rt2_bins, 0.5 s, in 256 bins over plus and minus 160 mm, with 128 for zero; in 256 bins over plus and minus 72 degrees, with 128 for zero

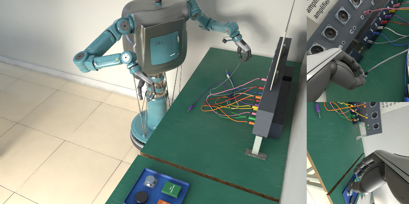R 485 -315 227, 38 -37 -85, 69 72 -1, 24, tips 15 27 124, 21 67 125, 4 66 125. L 335 483 131, 3 7 -100, -93 -36 -5, 8, tips 14 -34 124, 22 -56 125, 4 -57 125. Base. Camera 1548 -793 1114, -71 35 -62, 47 88 -4

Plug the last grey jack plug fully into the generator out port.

0 128 128 128 128 128 128 191 128 128 128 128 128 128 128 128 128 128 128 128 128 128 128 254 128 128 128 128 128 128 128 128 128 129 144 128
